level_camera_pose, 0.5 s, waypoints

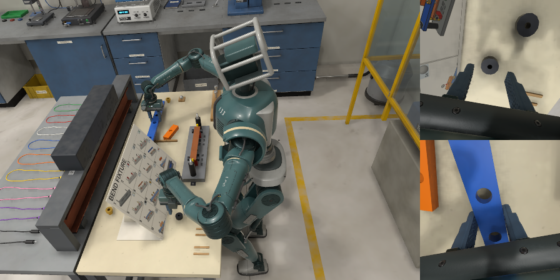R -400 1050 1355, 0 100 -4, -100 0 5, 40. L -225 1048 729, 0 100 -1, 100 0 -5, 51. Base. Camera 1099, -6 67 74, 100 9 0
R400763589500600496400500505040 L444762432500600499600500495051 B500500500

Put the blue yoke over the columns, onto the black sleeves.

R401715586500600496400500505001
